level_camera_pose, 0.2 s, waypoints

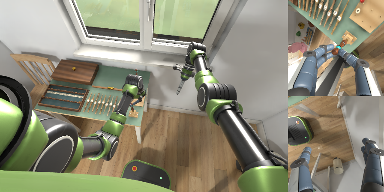R 244 747 532, 1 100 9, 43 -9 90, 126, tips 0 -75 146, 12 74 147, -12 74 147. L -79 846 434, -39 91 -13, 86 42 28, 10, tips 0 14 146, 12 -13 147, -12 -13 147. Camera 1034, 0 86 50, 100 0 0
R561687383501600509543491590126t500500500i500500500m500500500 L480711359461591487586542528010t500500500i500500500m500500500

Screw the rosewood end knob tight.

L480711358461591487586542529000t500498500i500504500m500504500
